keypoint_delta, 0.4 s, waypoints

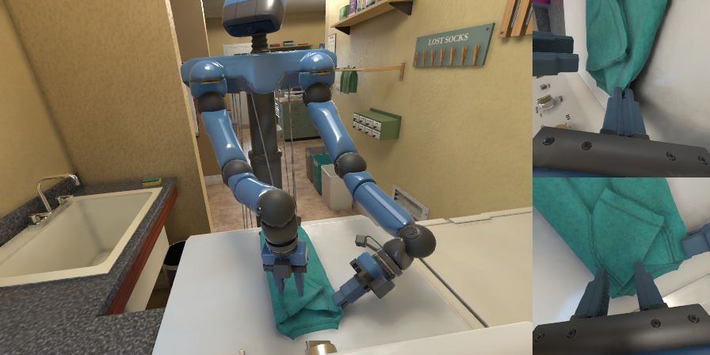R 24 476 425, 10 99 0, 97 -10 -22, 36. L 137 511 414, -80 57 -18, 57 82 5, 3. Base. Camera 1478, -3 40 91, 100 7 0

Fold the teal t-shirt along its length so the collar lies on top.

R466506474516501489502498518 L500500500497496500502504500 B500500500
